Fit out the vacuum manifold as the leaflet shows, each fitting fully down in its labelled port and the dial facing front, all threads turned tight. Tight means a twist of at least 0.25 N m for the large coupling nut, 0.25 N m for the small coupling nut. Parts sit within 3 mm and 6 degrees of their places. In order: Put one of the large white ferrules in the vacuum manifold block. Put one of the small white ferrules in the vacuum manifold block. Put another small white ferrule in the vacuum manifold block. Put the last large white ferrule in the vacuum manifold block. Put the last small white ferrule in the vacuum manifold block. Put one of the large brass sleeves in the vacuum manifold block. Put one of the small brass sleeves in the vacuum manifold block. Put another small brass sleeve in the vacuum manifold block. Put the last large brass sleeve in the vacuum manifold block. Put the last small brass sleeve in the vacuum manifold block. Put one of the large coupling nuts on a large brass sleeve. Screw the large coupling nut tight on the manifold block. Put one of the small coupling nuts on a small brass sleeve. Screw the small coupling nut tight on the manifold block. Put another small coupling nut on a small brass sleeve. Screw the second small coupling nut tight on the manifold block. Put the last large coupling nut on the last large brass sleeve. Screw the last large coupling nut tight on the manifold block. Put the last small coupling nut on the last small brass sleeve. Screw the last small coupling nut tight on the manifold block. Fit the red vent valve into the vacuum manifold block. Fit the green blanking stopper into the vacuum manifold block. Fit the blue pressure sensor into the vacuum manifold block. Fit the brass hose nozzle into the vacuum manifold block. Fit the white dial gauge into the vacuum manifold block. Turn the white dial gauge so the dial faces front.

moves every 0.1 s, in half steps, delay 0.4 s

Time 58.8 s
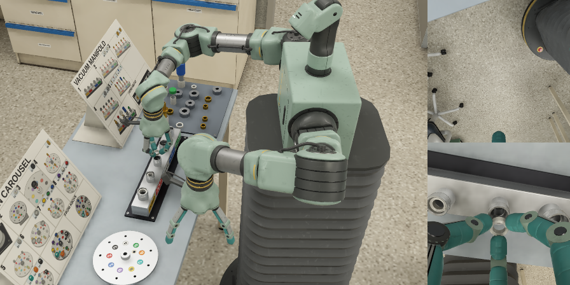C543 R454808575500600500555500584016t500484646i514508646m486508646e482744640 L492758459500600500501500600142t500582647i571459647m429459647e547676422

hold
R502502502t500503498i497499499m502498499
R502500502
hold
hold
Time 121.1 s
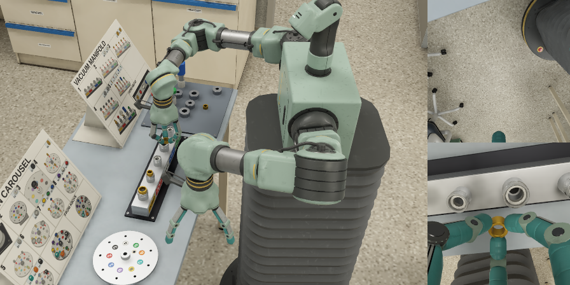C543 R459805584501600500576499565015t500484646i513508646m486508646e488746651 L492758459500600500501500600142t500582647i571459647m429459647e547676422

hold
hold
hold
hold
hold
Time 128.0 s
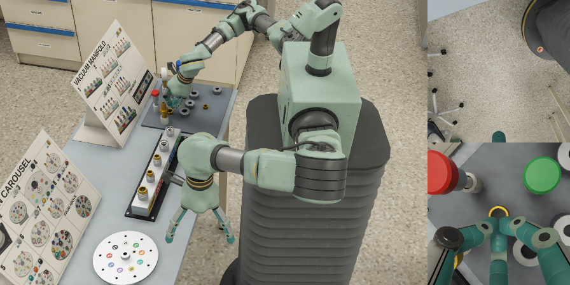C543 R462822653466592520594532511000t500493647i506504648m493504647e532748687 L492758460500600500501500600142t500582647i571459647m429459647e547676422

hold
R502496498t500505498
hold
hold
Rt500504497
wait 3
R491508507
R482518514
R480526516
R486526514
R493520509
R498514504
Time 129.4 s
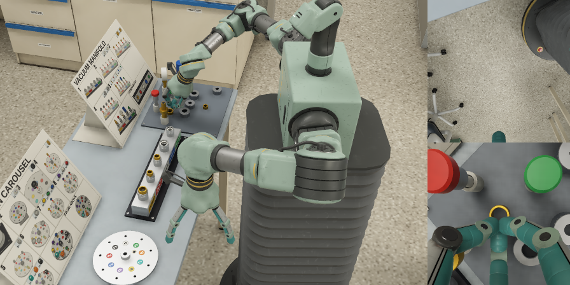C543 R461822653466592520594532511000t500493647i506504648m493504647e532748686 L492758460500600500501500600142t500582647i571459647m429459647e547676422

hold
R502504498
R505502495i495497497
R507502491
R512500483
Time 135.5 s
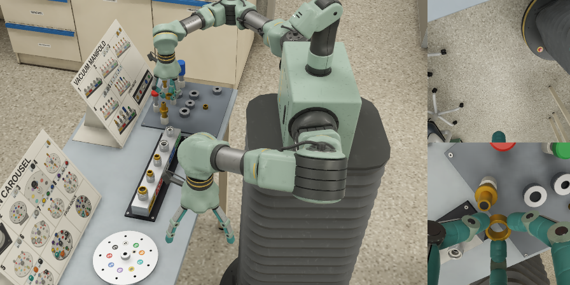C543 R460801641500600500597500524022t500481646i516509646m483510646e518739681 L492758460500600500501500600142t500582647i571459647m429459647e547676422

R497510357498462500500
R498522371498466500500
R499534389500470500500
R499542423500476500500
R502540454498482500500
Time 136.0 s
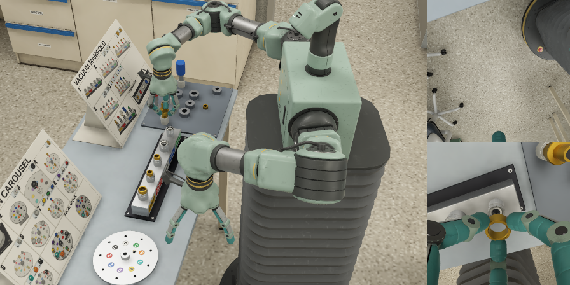C543 R459798612500600500587500549021t500481646i516509646m483510646e503739670 L492758460500600500501500600142t500582647i571459647m429459647e547676422

R501528478
R503516492
R502504498500498502500
hold
hold
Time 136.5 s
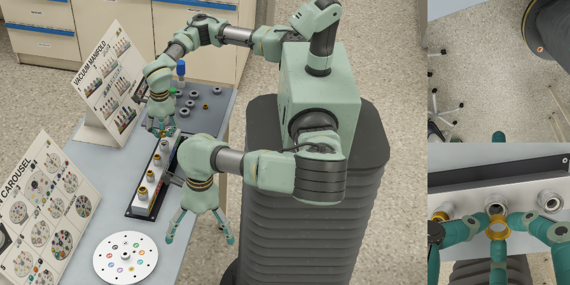C543 R458804594501600500577499564021t500481646i516509646m483510646e491744656 L492758459500600500501500600142t500582647i571459647m429459647e547676422

hold
R502498502
hold
hold
R503498504
R503498504
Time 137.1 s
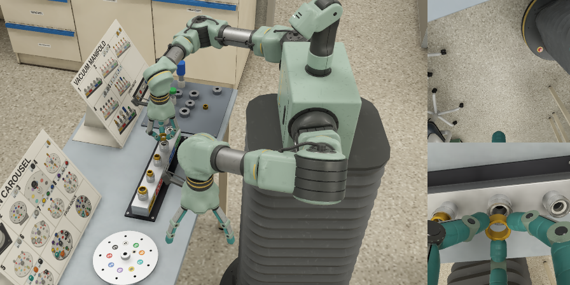C543 R458807593500600500576500565021t500481646i516509646m483510646e491745655 L492758459500600500501500600142t500582647i571459647m429459647e547676422

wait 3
R502508502
R504518502
R504524502
R504524500500502500500
R504520500500510500500
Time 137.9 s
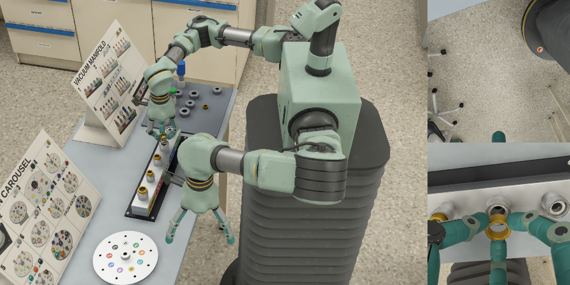C543 R458807594500600500576500565021t500481646i516509646m483510646e491745656 L492758460500600500501500600142t500582647i571459647m429459647e547676422

R502516500500520500500
R502512502500532500500
R502508502500546500500
R502504502500570500500
R502500502500590500500
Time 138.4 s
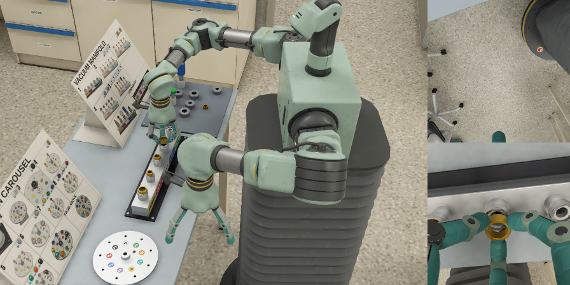C543 R458811594500600500577500564021t500481646i516509646m483510646e492748655 L492758460500600500501500600142t500582647i571459647m429459647e547676422

R502498502500576500500
hold
hold
hold
hold
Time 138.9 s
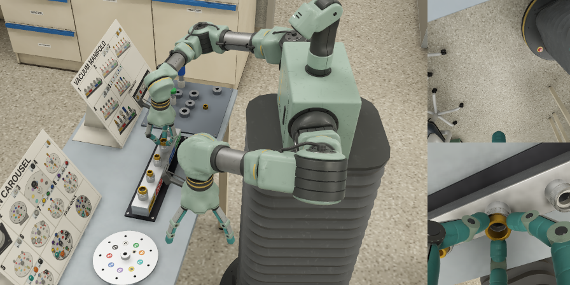C543 R458813594500600500592500540021t500481646i516509646m483510646e493752655 L492758459500600500501500600142t500582647i571459647m429459647e547676422

hold
Rt500504499i495497498m504497498
Rt500501499i498499499m501499499
Rt500499500i501500500m499500500
Rt500498500i502501500m498501500
Rt500497500i503502500m497502500
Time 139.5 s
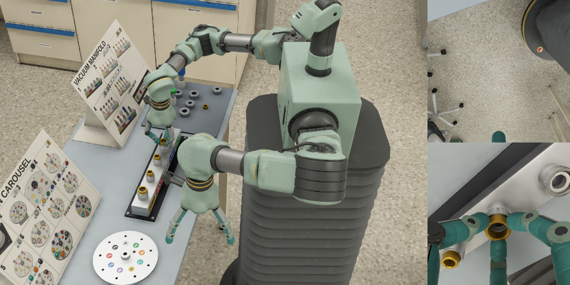C543 R458813594501600500599500514022t500481646i516509646m483510646e493753655 L492758459500600500501500600142t500582647i571459647m429459647e547676422

Rt500496500i503502500
Rt500498500i504502500
Rt500498500i503502500m499501500
hold
hold
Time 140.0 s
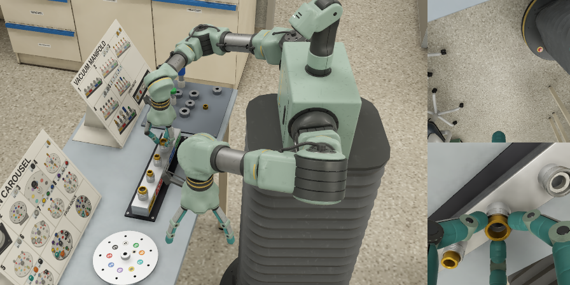C543 R458813594500600500599500514026t500478646i517510646m480510646e493753655 L492758460500600500501500600142t500582647i571459647m429459647e547676422

R504496500
R504484502m500501500
R505468507
R515460526500498502500t500503499i495497498m504498498
R528462552t500502500i499499500m501499500
R542470582500494500500t500502500i497498499m503498499
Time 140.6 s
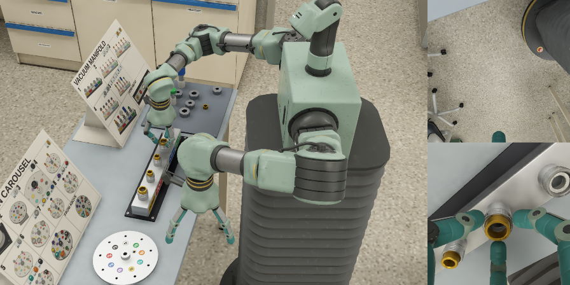C543 R458813594500600500599500514033t500475646i521512647m479512646e493753655 L492758460500600500501500600142t500582647i571459647m429459647e547676422

R555476608500494500500t500504499i495497498m505497498
R564484623500492500500t500500501i499500500m501500500
R567490631500492500500i502502502m498501502
R568494633500492498500i504502502
R568496633500492498500t500499500m498501501
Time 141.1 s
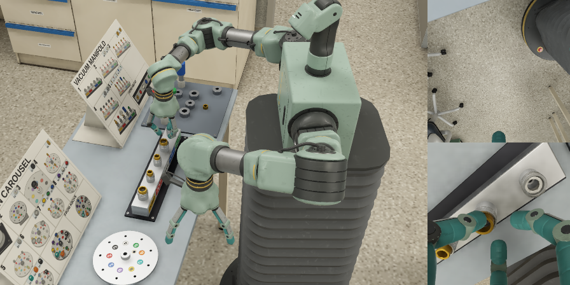C543 R460808598500600500599500514029t500477646i519511646m480511646e497749661 L492758459500600500501500600142t500582647i571459647m429459647e547676422

R568498633500492500500
R569502631500492500500
R567510629500494500500
R565520625500494500500
R561532614500494500500
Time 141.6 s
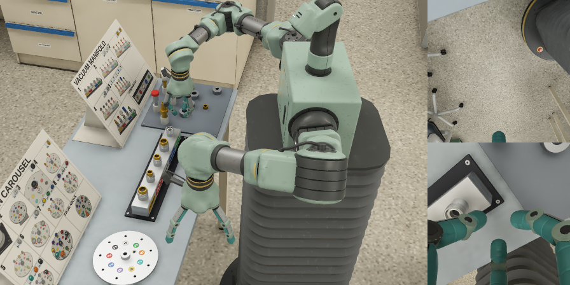C543 R474805625500600500598500520029t500477647i520511647m480511647e517744680 L492758460500600500501500600142t500582647i571459647m429459647e547676422

R552544599500494500500
R541556578502494500500
R531564558502494500500
R522562537
R513554522500496500500
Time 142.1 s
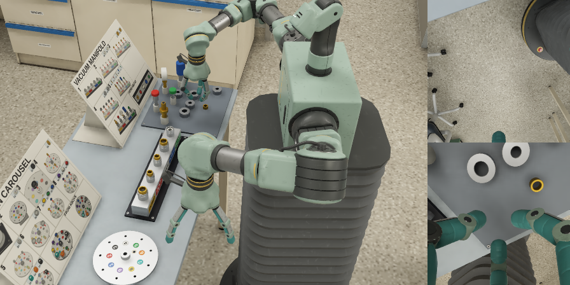C543 R486808650500600499597500525030t500477647i520511647m480511646e542737691 L492758460500600500501500600142t500582647i571459647m429459647e547676422

R507534509
R504518502
hold
hold
hold
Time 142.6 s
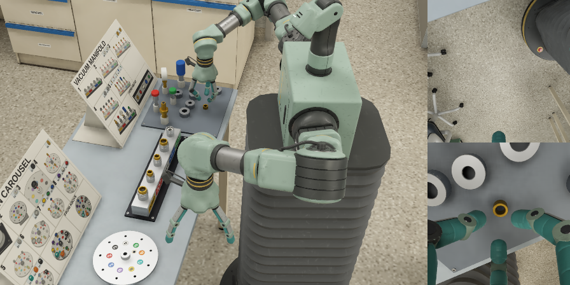C543 R492819661500600500596500528030t500477647i520511647m480511646e550736693 L492758460500600500501500600142t500582647i571459647m429459647e546676422

hold
hold
R502498498
R502496496
hold
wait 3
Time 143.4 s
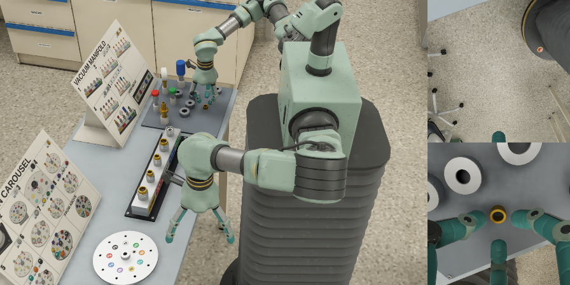C543 R493823662500600500596500529030t500477647i520511647m480511646e550737693 L492758460500600500501500600142t500582647i571459647m429459647e546676422

R502512498
R502526498
R502534498
R502534500t500504500i496498500m503498500
R500526500t500505500i495498500m504498500
R502520498t500505500i495498500m504498500
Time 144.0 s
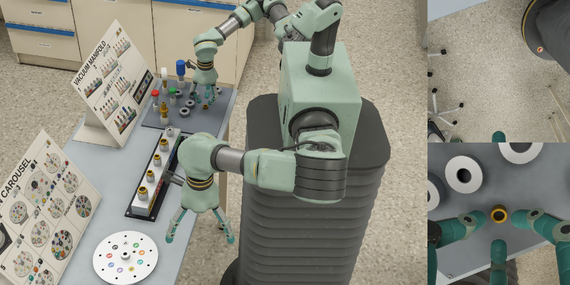C543 R493823662500600500596500529030t500477647i520511647m480511646e550737693 L492758460500600500501500600142t500582647i571459647m429459647e546676422

Rt500502500i498499500m502499500
Rt500503499i495497498m505497498
R502500500t500502500i498499500m502499500
Rt500503499i496498498m503498499
Rt500505498i494496497m506497497
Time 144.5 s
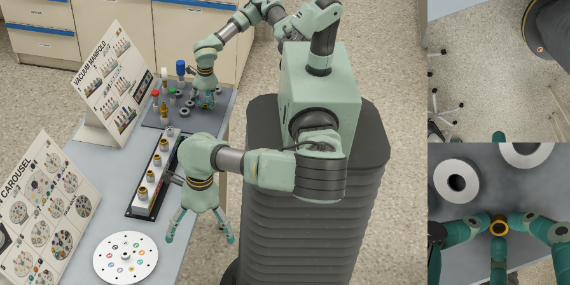C543 R493830661500600500596500529020t500482647i516509647m484509647e548740692 L492758460500600500501500600142t500582647i571459647m429459647e546676422

hold
Rt500505498i494496497m507496497
hold
R502494498
R502480498502498500500m506497497
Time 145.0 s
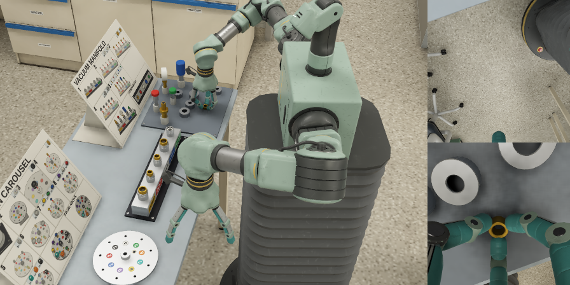C543 R493830662500600500596500529017t500483646i514508646m485508646e548740692 L492758460500600500501500600142t500582647i571459647m429459647e547676422

R500462498502496500500
R497436492500490500500
R492416485500488500500
R485408472500484500500
R481410461500484500500
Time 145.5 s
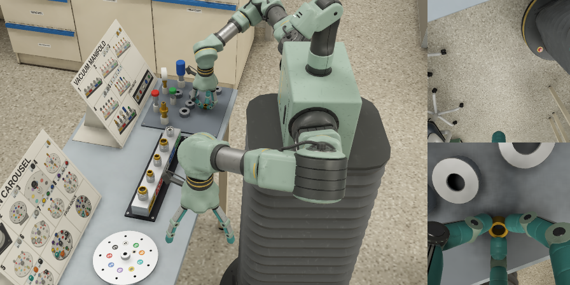C543 R493829661500600500596500529016t500484646i514508646m486508646e548740692 L492758460500600500501500600142t500582647i571459647m429459647e546676422

R470420446500482500500
R462432431500482500500
R452446416500482500500
R445458403500480500500
R439472392500480500500
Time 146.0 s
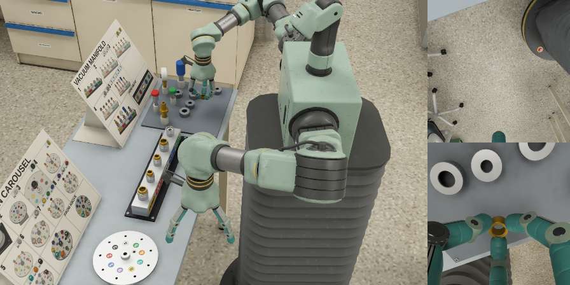C543 R490815658500600500593500537016t500484646i514508646m486508646e549736693 L492758460500600500501500600142t500582647i571459647m429459647e546676422

R434484383500478500500
R430492379500478500500e369524432
R431498377500476500500
R434500383500478500500
R440504394500480500500
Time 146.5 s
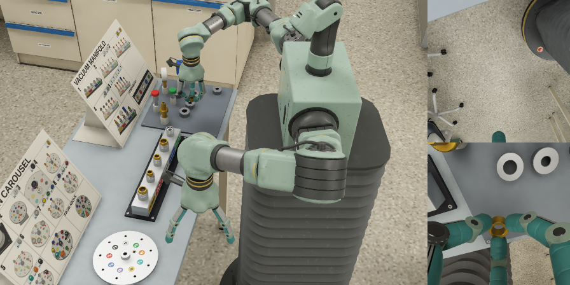C543 R481805642500600500587500549016t500484646i514508646m486508646e533740688 L492758460500600500501500600142t500582647i571459647m429459647e546676422

R454508418500484500500
R469510442500488502500
R484508468
R494504485
hold
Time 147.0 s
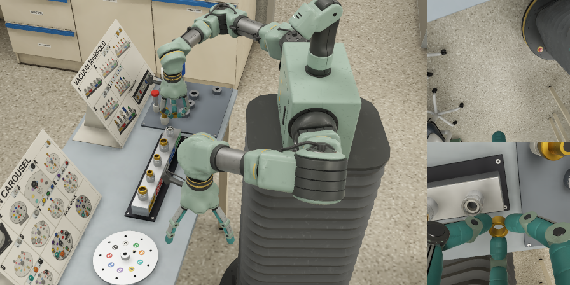C543 R465805617501600500578499562016t500484646i514508646m486508646e509744675 L492758460500600500501500600142t500582647i571459647m429459647e547676422

hold
hold
hold
R502508500
R502518500
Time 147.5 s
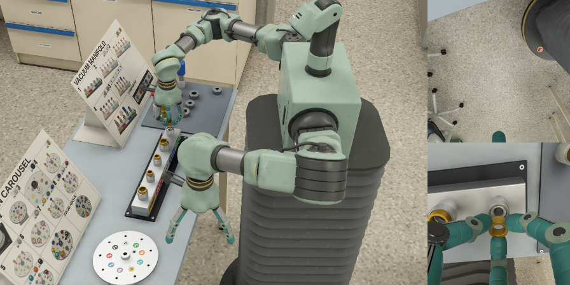C543 R462807611500600500576500565016t500484646i514508646m486508646e503746669 L492758460500600500501500600142t500582647i571459647m429459647e547676422

R504524500
R504524500500502500500
R502522500500510500500
R502518500500520500500
R502512500500532500500
R502506500500544500500
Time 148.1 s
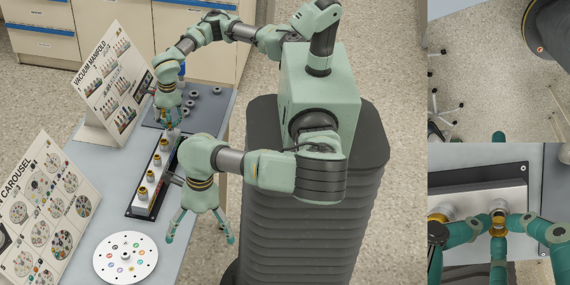C543 R462809611500600500576500565016t500484646i514508646m486508646e503747669 L492758460500600500501500600142t500582647i571459647m429459647e547676422

R502504500500570500500
R502502500500588500500
R502500500500576500500
hold
hold
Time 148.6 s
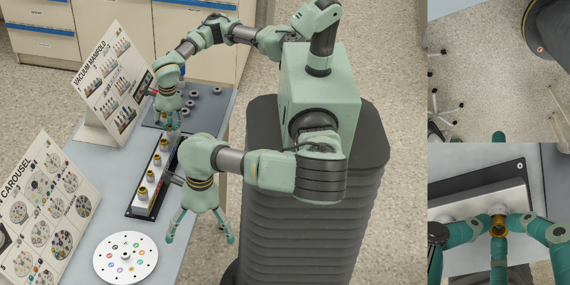C543 R462813611500600500587500550015t500484646i514508646m486508646e504750668 L492758460500600500501500600142t500582647i571459647m429459647e547676422

hold
hold
hold
Rt500504498i495497498m504498498
Rt500501499i498499499m501499499
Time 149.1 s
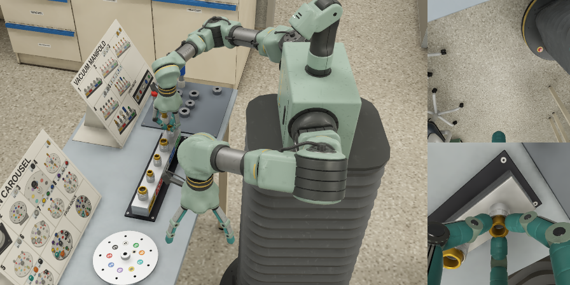C543 R462813611500600500599500514016t500484646i514508646m486508646e504753668 L492758460500600500501500600142t500582647i571459647m429459647e547676422

Rt500499500i501500500m499500500
Rt500498500i502501500m498501500
Rt500497500i503502500m497502500
Rt500497500
Rt500497500i502501500
Ri502501500m498501500
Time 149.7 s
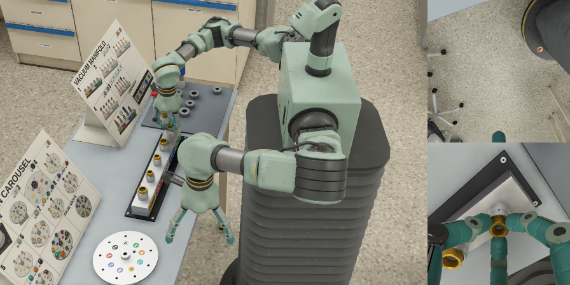C543 R462813611500600500599500514017t500483646i515508646m486509646e504753668 L492758460500600500501500600142t500582647i571459647m429459647e547676422

Rt500498500
hold
R502494502m499500501
R503482504
R505468509500498500500t500495500i505503500m495503500
R510460531500492500500t500489500i510506500m490506500
R517462559500486500500m491505500
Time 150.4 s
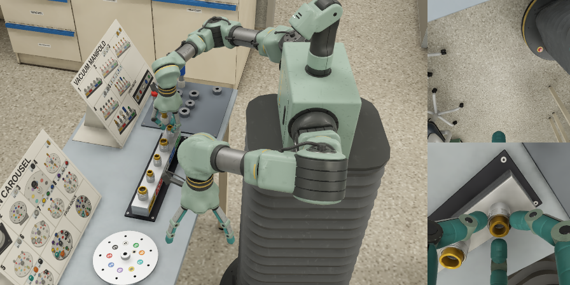C543 R462813611500600500599500514027t500478646i518511646m482511646e504753668 L492758460500600500501500600142t500582647i571459647m429459647e547676422

R527468592500478500500
R536476619500474500500
R540484636500470500500
R541490644500470500500
R541494646500468500500
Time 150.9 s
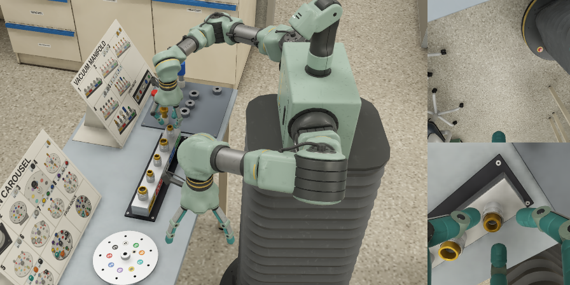C543 R463808615500600500599500517045t500469646i526515646m474515646e506750671 L492758459500600500501500600142t500582647i571459647m429459647e547676422

R543498646500468500500
R543504644500468500500
R543512644500468500500
R540524636500470500500
R537536625500472500500
